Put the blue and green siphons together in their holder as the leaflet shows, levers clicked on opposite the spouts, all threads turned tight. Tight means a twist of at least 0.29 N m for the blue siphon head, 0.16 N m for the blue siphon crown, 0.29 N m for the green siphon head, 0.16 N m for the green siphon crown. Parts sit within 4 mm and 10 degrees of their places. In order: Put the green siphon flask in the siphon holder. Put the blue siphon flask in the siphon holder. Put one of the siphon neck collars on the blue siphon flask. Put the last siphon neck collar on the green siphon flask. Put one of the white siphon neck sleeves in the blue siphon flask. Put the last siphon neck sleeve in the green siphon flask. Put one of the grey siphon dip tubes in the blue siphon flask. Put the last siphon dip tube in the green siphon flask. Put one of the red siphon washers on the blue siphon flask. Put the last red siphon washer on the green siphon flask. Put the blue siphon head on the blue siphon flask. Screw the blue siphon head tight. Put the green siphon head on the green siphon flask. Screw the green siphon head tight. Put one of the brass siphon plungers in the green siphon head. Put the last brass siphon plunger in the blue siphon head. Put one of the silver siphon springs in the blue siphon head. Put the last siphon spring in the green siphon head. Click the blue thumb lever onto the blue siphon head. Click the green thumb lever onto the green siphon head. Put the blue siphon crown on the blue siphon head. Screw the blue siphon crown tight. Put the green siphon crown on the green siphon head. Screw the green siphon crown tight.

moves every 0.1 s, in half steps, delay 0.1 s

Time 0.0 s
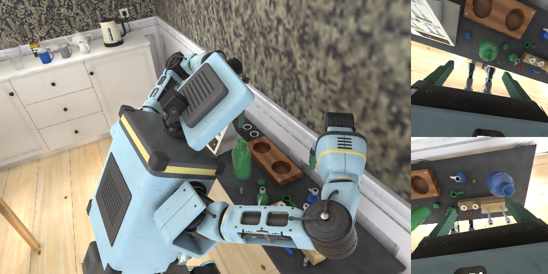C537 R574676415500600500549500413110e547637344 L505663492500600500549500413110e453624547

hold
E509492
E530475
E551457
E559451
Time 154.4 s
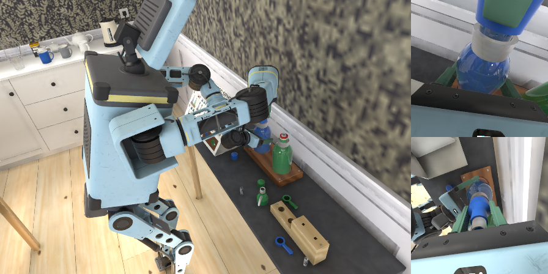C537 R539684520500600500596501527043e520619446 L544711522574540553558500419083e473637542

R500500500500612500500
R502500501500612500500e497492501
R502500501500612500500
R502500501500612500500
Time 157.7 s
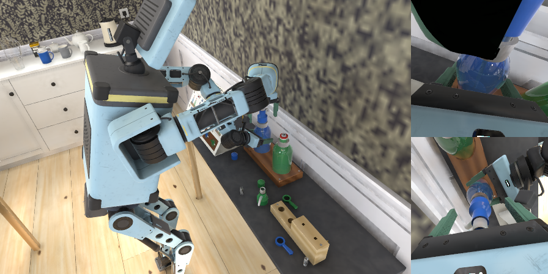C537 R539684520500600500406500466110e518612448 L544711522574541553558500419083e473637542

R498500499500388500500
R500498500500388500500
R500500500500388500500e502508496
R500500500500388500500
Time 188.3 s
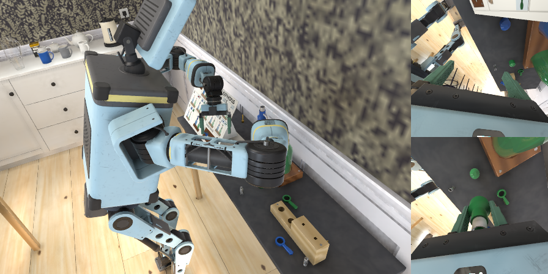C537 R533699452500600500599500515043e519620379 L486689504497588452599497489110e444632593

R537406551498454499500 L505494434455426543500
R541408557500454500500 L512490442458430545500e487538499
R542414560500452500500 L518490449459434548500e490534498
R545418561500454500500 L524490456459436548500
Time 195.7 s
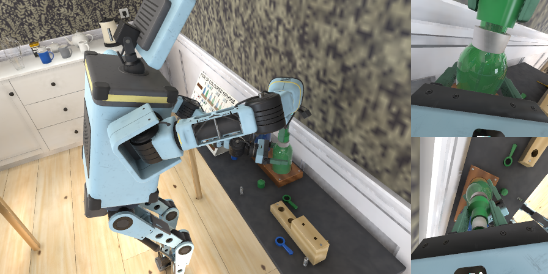C537 R555684484499600500441499419043e525608416 L562708482597514479479500402083e454676543

R502504501500614500500e497484507
R502504501500608500500
R500504500500592500500
R500504500500568500500
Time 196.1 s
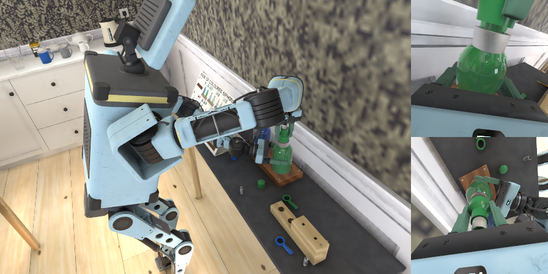C537 R555684484499600501401499486043e524605417 L562708482597514479479500402083e454677543

R500502500500540500500
hold
hold
hold
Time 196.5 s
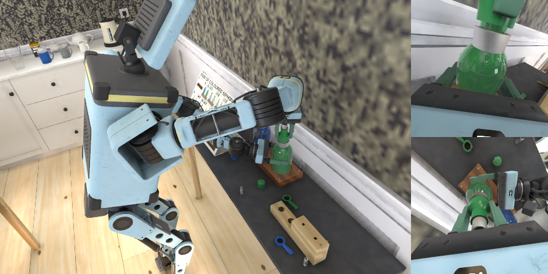C537 R555684484499600501401499511043e524604418 L562708482597514479479500402083e454677543

R500504500500500500540
R500504500500500500540e498494504
R500502500500500500540
R500498500500500500540
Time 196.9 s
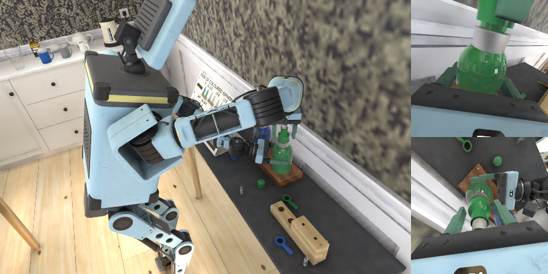C537 R555685484499600501401499511072e524604418 L562708482597514479479500402083e454677543

R500498500500500500531
hold
hold
hold
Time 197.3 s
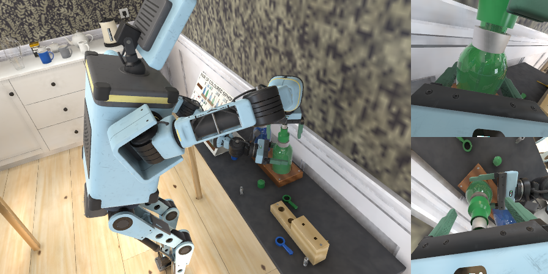C537 R555684484499600501401499511110e524604418 L562708482597514479479500402083e454677543

R500500500500486500500
R498500499500460500500
R499500497500430500500
R500498500500404500500e502512495
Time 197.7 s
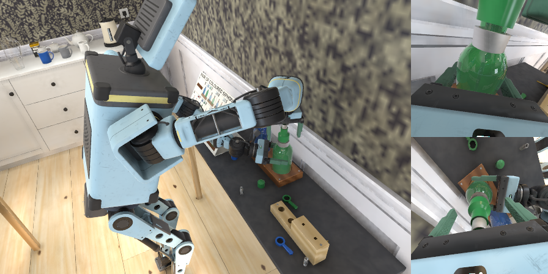C537 R555684484499600501400499490110e524604418 L562708482597514479479500402083e454677543

R500498500500392500500
R500498500501384498500e502510495
R501500498500384500500
R500498500500384500500
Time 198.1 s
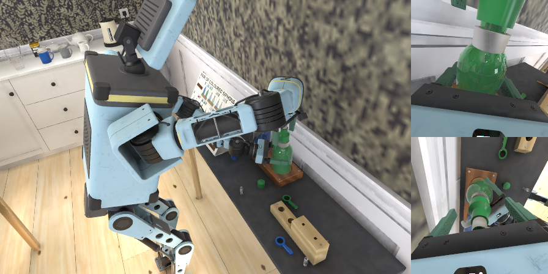C537 R555684484500600500438500421110e525607416 L562708482597514479479500402083e454677543

R500500500500384500500e502510496
R498500499500382500500
R500500500500384500500
R500502500500386500500e501506498
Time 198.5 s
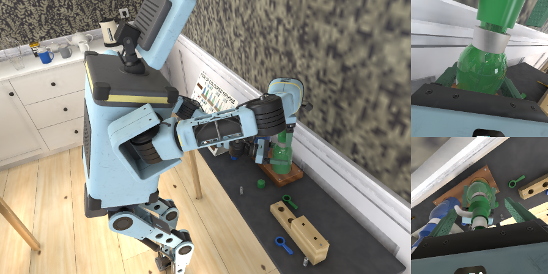C537 R555684484499600500520500402110e525610415 L562708482597514479479500402083e454677543

R501500498500386500500
R500498500500384500500
R500502500500384500500e501508498
R500502500500386500500
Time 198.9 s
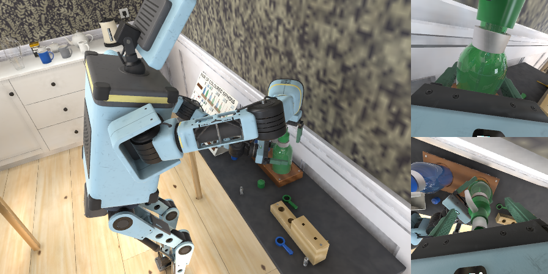C537 R555684484499600500587500451110e526612414 L562708482597514479479500402083e454677543

R500498500500384500500
R500500500500384500500e501508498
R500500500500384500500
R500500500500386500500
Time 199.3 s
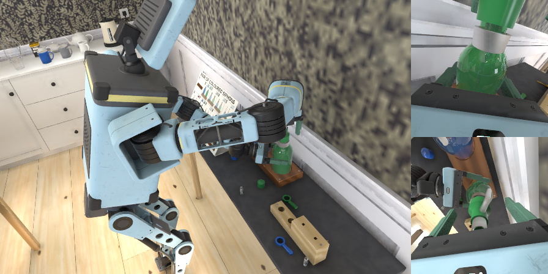C537 R555684484500600500594500535110e526614414 L562708482597514479479500402083e454677543

R500502500500384500500e501506498
R500500500500384500500
R500500500500384500500
R498500499500384500500e501506498
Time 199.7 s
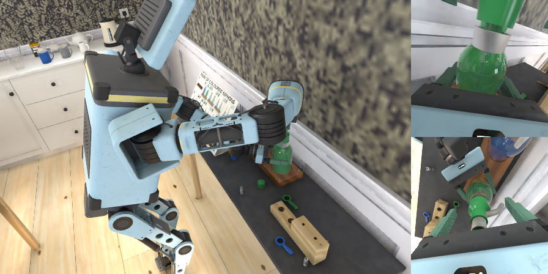C537 R555684484500600500535500594110e526615414 L562708482597514479479500402083e454677543

R500500500500394500500
R500500500500418500500
R500502500500446500460
R500500500500476500460
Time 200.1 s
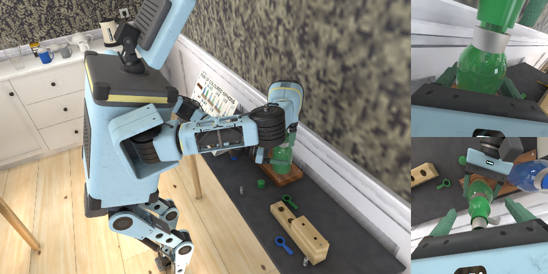C537 R555684484500600500466500594107e526617413 L562708482597514479479500402083e454677543

R500500500500494500460
R500500500500500500460
R500500500500502500460
R500500500500502500460
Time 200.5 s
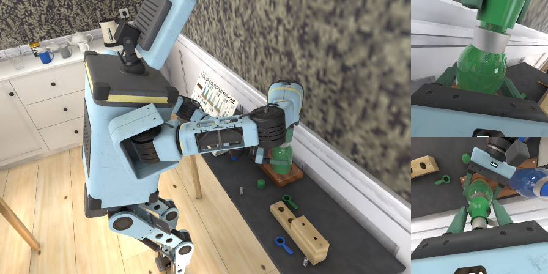C537 R555684484500600500460500592050e526618413 L562708482597514479479500402083e454677543

R500500500500500500460
R500500500500500500490
R500500500500514500490e499490502
R500500500500540500490
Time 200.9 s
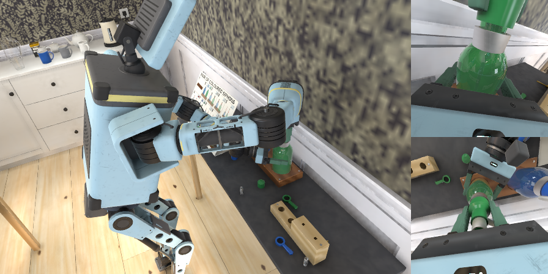C537 R555684484500600500462500592043e526618413 L562708482597514479479500402083e454677543

R500500500500570500500
R500500500501596498500
R500500500501610498500e500494500
R500500500500616500500
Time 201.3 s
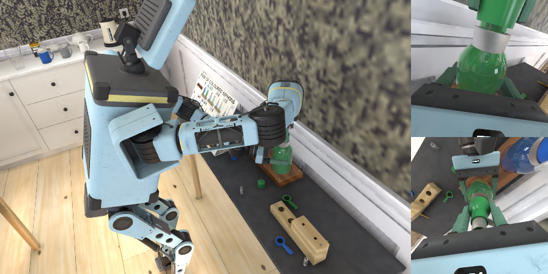C537 R555684484500600500518500598043e526617413 L562708482597514479479500402083e454677543

R500500500500614500500e499492502
R500500500500616500500
R500500500500616500500e498488504
R500500500501616498500
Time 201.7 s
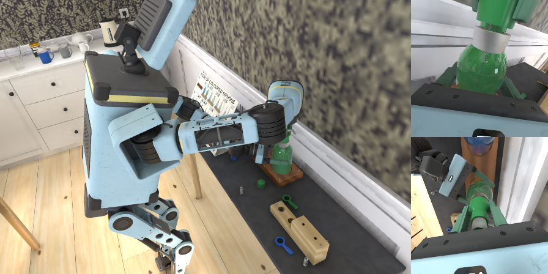C537 R555684484500600500586500550043e526615414 L562708482597514479479500402083e454677543

R500500500501616498500e499488502
R500500500500618500500
R500498500500616500500
R500498500500614500500e498488504
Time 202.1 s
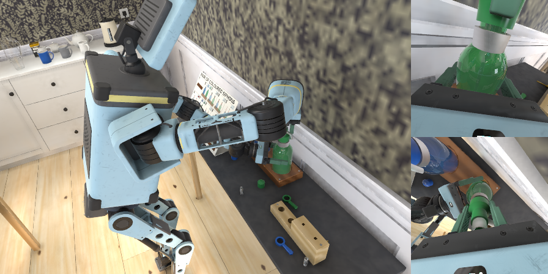C537 R555684484500600500594500467043e526613414 L562708482597514479479500402083e454677543

R500498500500616500500
R500498500500616500500
R500498500500616500500e498484505
R500498500500616500500
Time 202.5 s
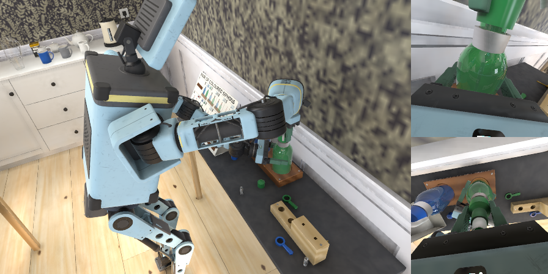C537 R555684484499600500537500407043e526612415 L562708482597514479479500402083e454677543

R500498500500616500500
R500498500500616500500e499490506
R499498502500618500500
R499498502500616500500e497484507
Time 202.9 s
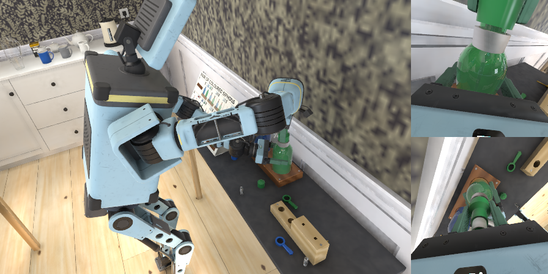C537 R555684484500600500453500412043e525609416 L562708482597514479479500402083e454677543

R499498502500614500500
R499498502500616500500e497484507
R500498500500606500500
R500498500500584500500
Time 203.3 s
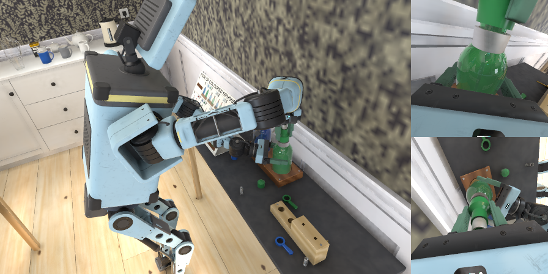C537 R555684484500600500403500478043e524606417 L562708482597514479479499402083e454677543

R499498502500554500500e498490505
R499498502500524500500
R499498502500506500500
hold
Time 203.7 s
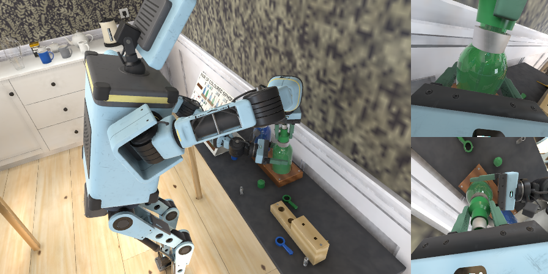C537 R555684484500600500401500511043e524604418 L562708482597513479479499402083e454677543

hold
R500498500500500500540
R500498500500500500540
R500498500500500500540
R500500500500500500540
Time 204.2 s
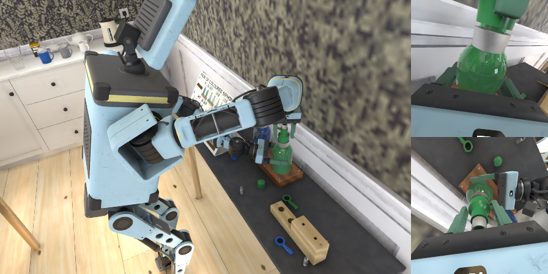C537 R555684484500600500401500511062e524604418 L562708482597513479479500402083e454677543

R500500500500500500534
hold
hold
hold
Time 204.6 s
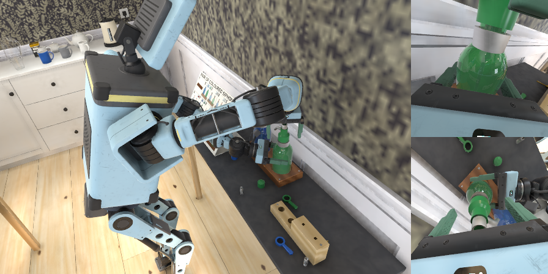C537 R555684484500600500401500511110e524604418 L562708482597513479479500402083e454677543

R498502499500486500500
R498502499500462500500
R501500498500432500500
R501500498500408500500e502510495
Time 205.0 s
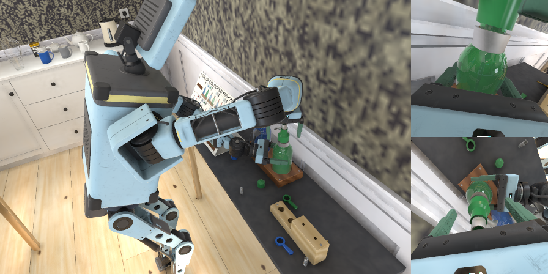C537 R555684484500600500400500498110e524605417 L562708482597513479479500402083e454677543

R500500500500394500500
R500500500500388500500
R500502500500386500500e502512495
R500500500500388500500
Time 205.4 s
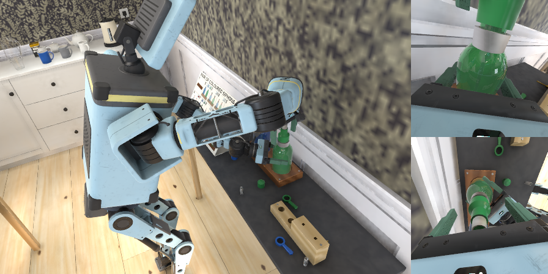C537 R555684484500600501428500430110e525608416 L562708482597513479479500402083e454677543

R500498500498388499500
R501500498498388499500e503512499
R501502498499388502500
R500500500499388502500e501508498
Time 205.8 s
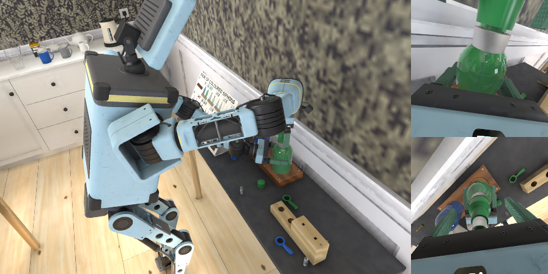C537 R555684484500600500505500400110e525610415 L562708482597514479479500402083e454677543

R500500500500386500500
R500498500500386500500e501506498
R500500500500388500500
R500500500500388500500e501506498
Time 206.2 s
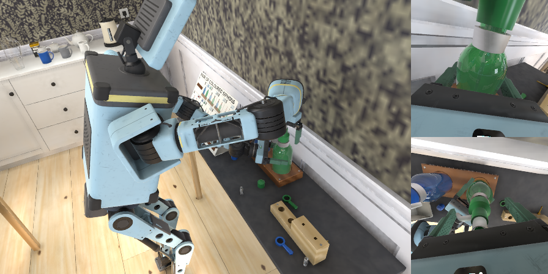C537 R555684484500600500578500437110e526612415 L562708482597514479479500402083e454677543

R500502500500388500500
R500500500500388500500
R500500500500386500500e501506498
R500500500500386500500
